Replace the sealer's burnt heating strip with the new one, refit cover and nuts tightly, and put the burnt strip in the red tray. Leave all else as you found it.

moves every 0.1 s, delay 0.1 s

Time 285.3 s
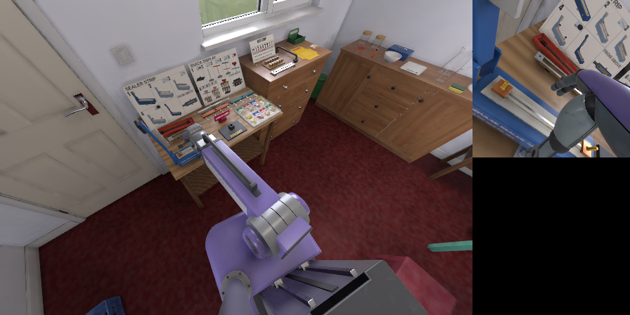C557 R431687391501600501438500579093t515490622i524603619m506605623r492532578l482532571e466633352

R491497518t500512500i500491503m500487500
R487495526t500511500i500492502m500488500
R482494534t500511500i500494501m500489500
R477493541500500501500t500511500i500494501m500489500
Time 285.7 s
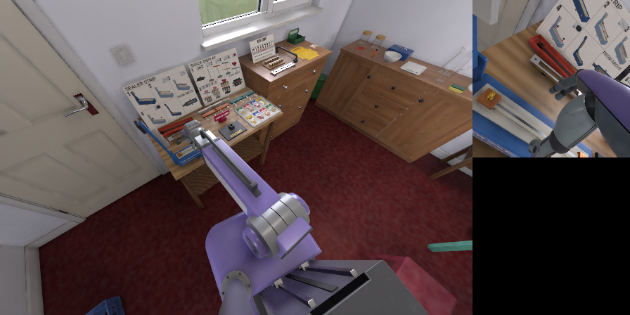C557 R427685399501600500438500579074t515503622i524594622m506590623r492532578l482532571e460632362

R475493546t500509500i500492501m500495500
R474492549t500507500i500490501m500495500
R474493547i500491500
R476497543t500496500i500497500m500499500
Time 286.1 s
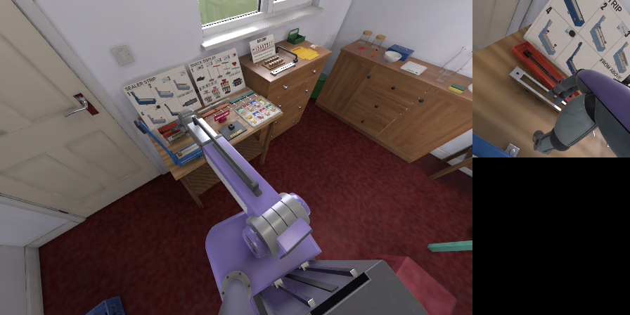C557 R417683416501600500438501579056t515513622i524586623m506583623r492532578l482532571e452630376

R481505535t500500499i500496500m500496499r500499498l501500498
R487516526t499497500i500499500m500499500r499500500l500501500
R494522514t500503500i500498500
R498524505i500498500m500499500r499500500
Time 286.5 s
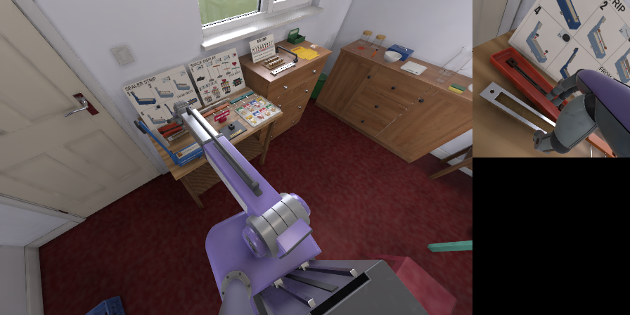C557 R409686431501600500438501579052t515513622i524580623m506579622r492531578l482532569e443633391

R501520500t500508499i500495500m500496500r500499497l501500498
R502516499t500501500i500500501m500501500r501500500l501500500
R501509500i500502500l501500501
Ri500503500r500500501
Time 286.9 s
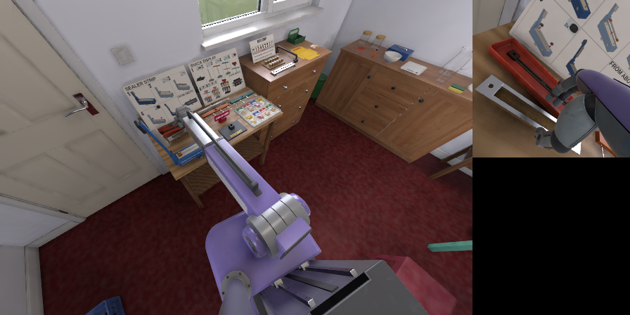C557 R408694432500600500438500579045t515518622i524577623m506577622r491531577l482532569e442640392

R501500499m500501500
hold
hold
R500504501500499501500
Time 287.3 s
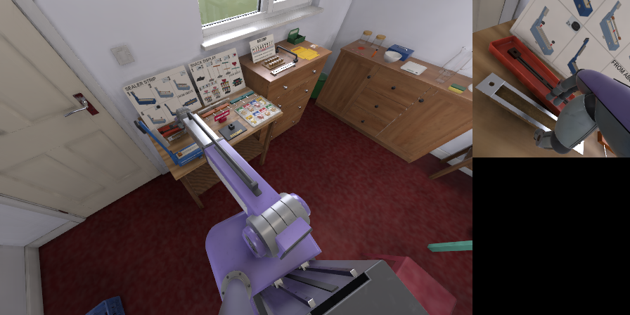C557 R408696432500600500438500579050t515515622i524580623m506580623r491531578l482532570e442641392

R498510502500497501500
R498513502
R500511501
R501508500
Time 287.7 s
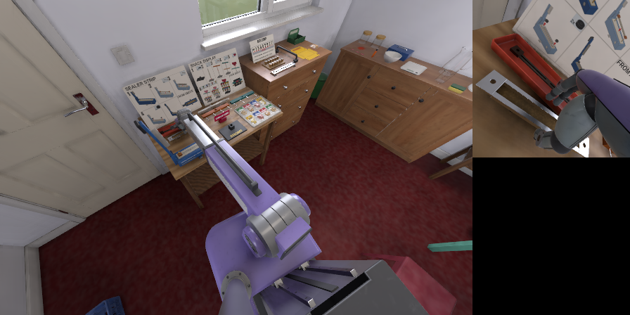C557 R407700433500600500436500577050t515515622i524580623m506580622r491531578l482532570e442646393

R501506499
R501503499
hold
hold
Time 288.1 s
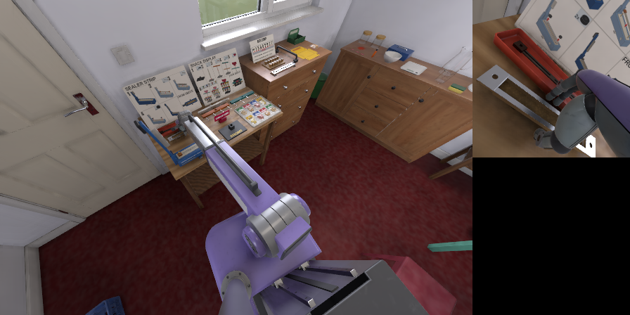C557 R407703433500600500436500577050t515515622i524580623m506580622r491531578l482532570e442647393

Rt500504500i500497500m500497500
Rt500507500i500493500m500494500
Rt500510500i500490500m500491500
Rt500502500i500499500m500499500
Rt501510497i499496499m500496499r500499497l501500498
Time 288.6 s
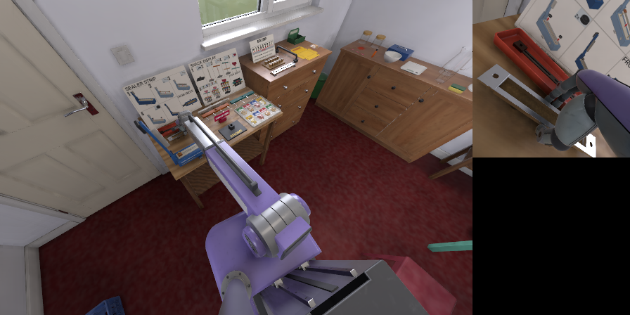C557 R407703433500600500436500577036t515522622i524573623m506573622r491531578l482532570e442647393

Rt502522493i499489498m500489497r500499496l501499496
Rt503529489i498484497m500484495r500499496l502499496
Rt502526491r500499496l502499496
R501498500t502527490i499485497m499485495r500499496l502500496
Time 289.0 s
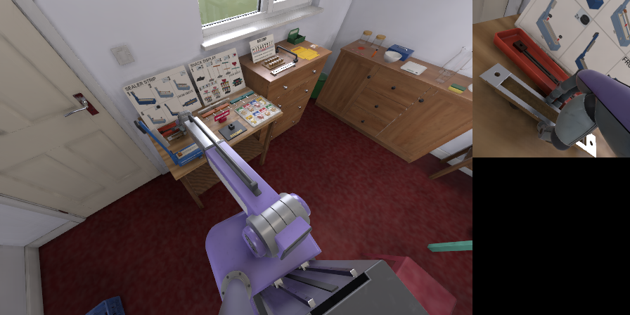C557 R407703433500600500436500577031t516526621i523571623m507571622r491530575l483531566e442648393

R501496500i499485497r500499496l501499496
R501492500r500499496l501499496
R501489499t503526490i498486497m500487496r500499496l500499496
R501486499t503525490i499487497r500499496
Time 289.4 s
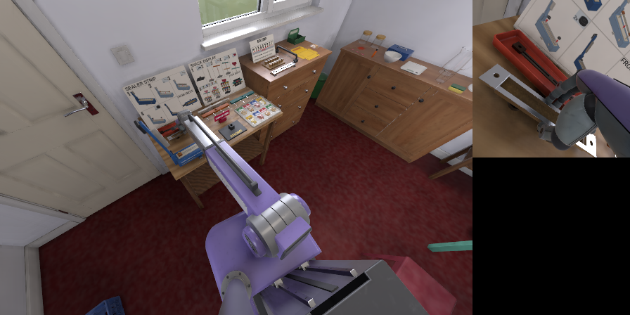C557 R407701433500600500436499577030t515525621i524571623m506571622r492529571l484530561e442647393

R501483499t503524492i499488498m500488497r500499496
R501485499t502523492r500499496l501501498
R501491500t502522493i499489498m499489497r500500496
Rt502520493i499490498
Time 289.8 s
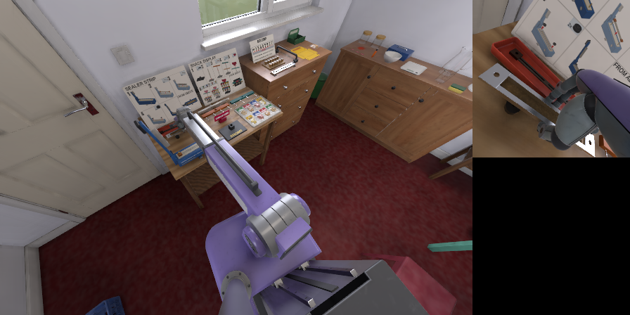C557 R407696433500600500436499577031t515526621i524571623m507571623r492528567l483530558e442642393

Rt502517495i499491499m499491497r500500497
Rt502515495i499492498m499492497r500500497
R502498499t501515496i499492499
R502493499t501514496
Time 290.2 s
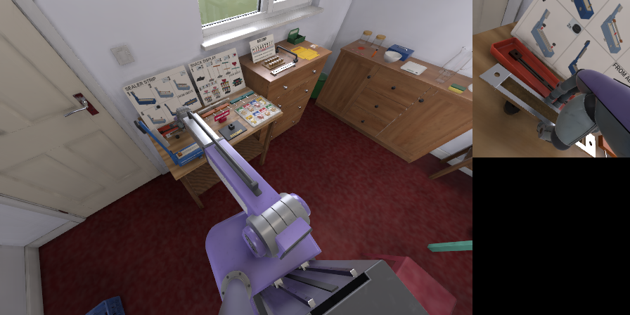C557 R407696433500600500436500577031t516525621i524571623m506571623r492528565l484531557e442641393

R501487499t501518494i499490498m500491497r500501498
R501480499t502521493i499489498m500490497l500500501
R502475498t502523493i499488498m500488497
R506472492t502524492i499488498
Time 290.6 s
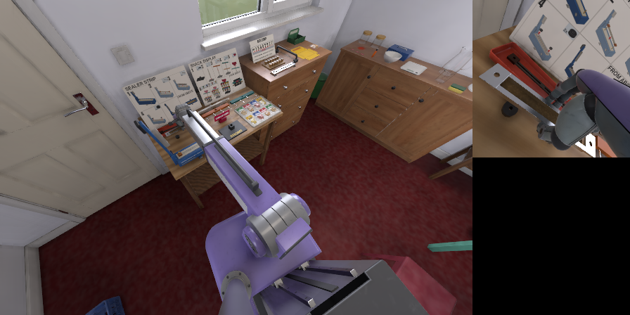C557 R407690433500600500436500577031t516525621i524571623m506571622r492529565l484531557e442638393

R512472484i499487498m500487496
R520478472500501500500t502522493i498488498m500488496
R526488464500501499500t501519494i498489498m499489497
R528494460500501499500t501517495i499491498m499491497
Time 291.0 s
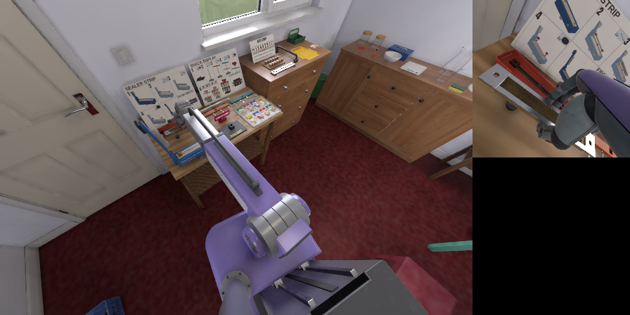C557 R413681425500600501437499577031t516525622i524571623m507571623r492529565l483531557e447629387

R528497461t501514496i499492498m499492497
R527498463500501499500t501513497i500493499m500493498
R525499465500501499500
R523499468t501518495i499492499m500492498
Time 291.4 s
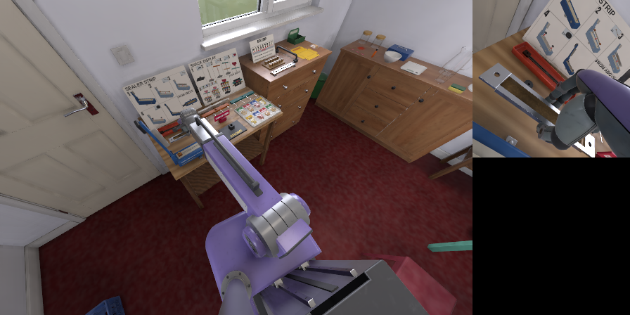C557 R423680410501600501438499578032t516524622i524571623m506571623r492529565l483531557e457628371

R521499472500501500500
R518499476t501516496
R516499479t501514496i499493499m500492498
R513501482t501513497m500493498
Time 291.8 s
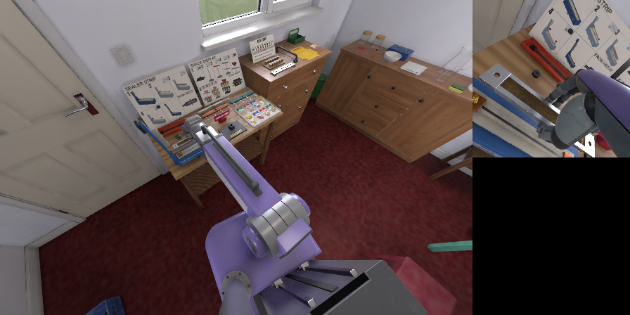C557 R432680397501600502439499579031t515525622i523571623m506571623r492529565l483531557e466628356

R511503485499501499500t501512497i500494499m500494498
R507505491t501511497
R504506496t501511497i500495499
hold
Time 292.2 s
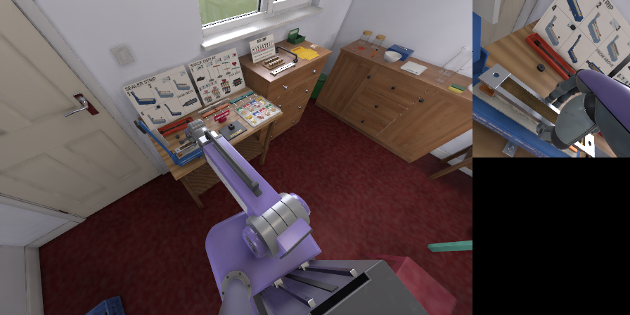C557 R435682393502600501439500579032t515524622i524571623m507571623r492529565l483531557e468629353

R501501500t501513496i499494499
Rt501515496i499493499m499493498
Rt501517495i499492499m499492497
Rt501518494i499491498m499491497
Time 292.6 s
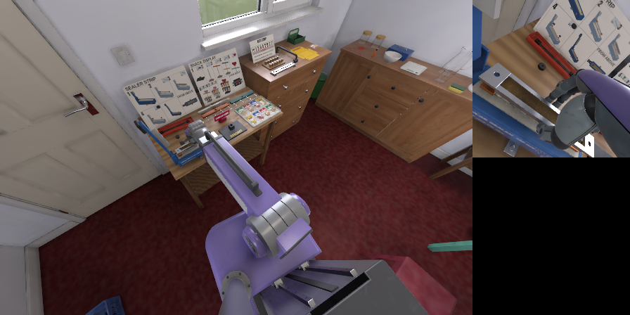C557 R435683393502600501439500579032t516525622i524571623m506571623r492529565l483531557e468630353

R500500500m500491497
R500503500501499500500
R500504501t502519494i499490499m500490497
R501504500t502522492i499489498m500489496
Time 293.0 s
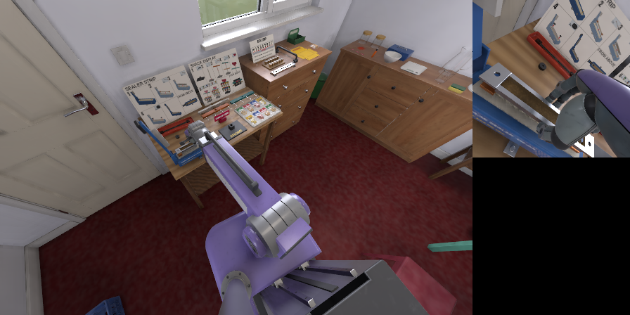C557 R434684394502600502439500579031t516525622i523571623m506571623r492529565l483531557e468630353

R501503500t502523492i499488498m500488496
R501504500t502521493i499489498m500489497
R501504500t501520494i499490498m499490497
Rt501519494i499491498
